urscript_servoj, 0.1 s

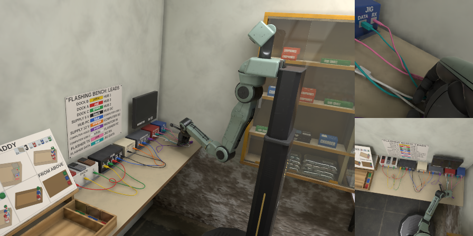R joints 13 8 103 -29 -84 67, 586 -207 7, 24 4 -97, 17 -98 0, 4, tips 22 39 129, 24 73 131, 8 52 90, -14 48 80. Torso joints 604. Base. Camera -286 1391 817, 47 -83 -31, -85 -51 7
servoj([0.2341, 0.1312, 1.8027, -0.5007, -1.4583, 1.1779])
rq_move(245)
set_thumb([0.022, 0.039, 0.129])
set_index([0.024, 0.073, 0.131])
set_middle([0.008, 0.052, 0.090])
set_ring([-0.014, 0.048, 0.080])
set_torso([0.604])
set_base([0.000, 0.000, 0.0000])

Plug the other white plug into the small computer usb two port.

servoj([0.2343, 0.1259, 1.7803, -0.5021, -1.4340, 1.1918])
rq_move(246)
set_index([0.023, 0.073, 0.130])
set_middle([0.008, 0.053, 0.089])
set_ring([-0.014, 0.048, 0.079])
set_base([0.000, 0.000, 0.0004])
